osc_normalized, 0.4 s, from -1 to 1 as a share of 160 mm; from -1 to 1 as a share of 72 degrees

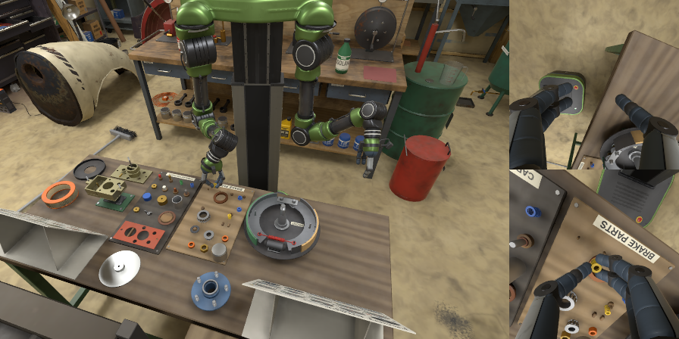R 323 -172 62, 0 -1 -100, -40 92 0, 3, tips 0 -11 145, 12 11 147, -12 8 146. L 306 453 169, 1 -1 -100, 100 0 1, 61, tips 0 40 145, 12 -39 147, -12 -39 147. Base. Camera 1226 71 998, -73 -5 -68, -6 100 -1

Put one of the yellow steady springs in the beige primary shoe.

[0.208, 0.534, 0.258, 0.002, -0.006, 0.212, 1.00, 0.000, 0.013, -0.006, 0.000, -0.012, -0.006, 0.000, -0.008, -0.002, 0.002, 0.002, -0.001, 0.000, 0.000, 0.000, 0.02, 0.000, 0.000, 0.000, 0.000, 0.000, 0.000, 0.000, 0.000, 0.000, 0.000, 0.000, 0.000]
